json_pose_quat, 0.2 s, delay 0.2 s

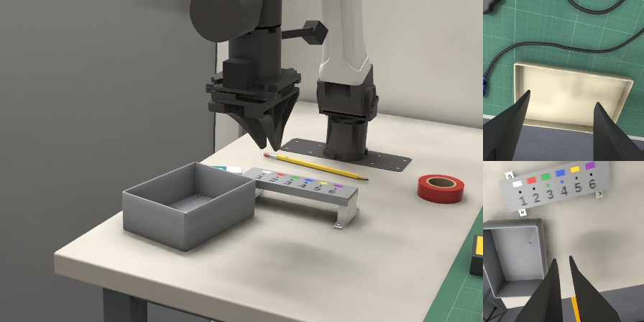R 381 -293 117, -2 3 -100, 2 100 3, 15. L 396 295 124, -1 0 -100, 1 100 0, 75. Camera 1211 55 413, -85 -40 -34, -43 90 3
{"right": {"position": [0.381, -0.293, 0.117], "rotation": [0.010, -0.008, -1.000, -0.013], "gripper": 0.015}, "left": {"position": [0.396, 0.295, 0.124], "rotation": [0.006, -0.007, -1.000, 0.000], "gripper": 0.075}}

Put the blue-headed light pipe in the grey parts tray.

{"right": {"position": [0.322, -0.278, 0.099], "rotation": [0.003, 0.025, -1.000, -0.012]}}
